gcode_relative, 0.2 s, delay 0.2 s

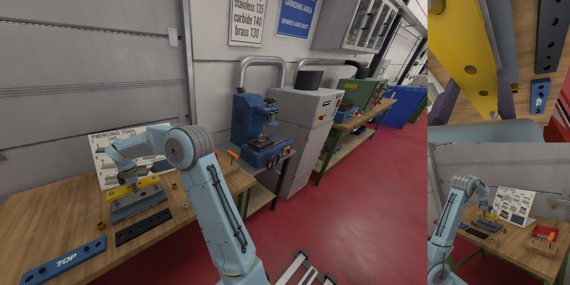R 573 166 115, 0 0 -100, -100 0 0, 54. Base. Camera 16 134 585, 73 -49 -48, -56 -83 0

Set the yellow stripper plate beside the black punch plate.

G91 G1 X-9.3 Y0.3 Z14.8 A0.0 B0.0 C0.0 S43.9
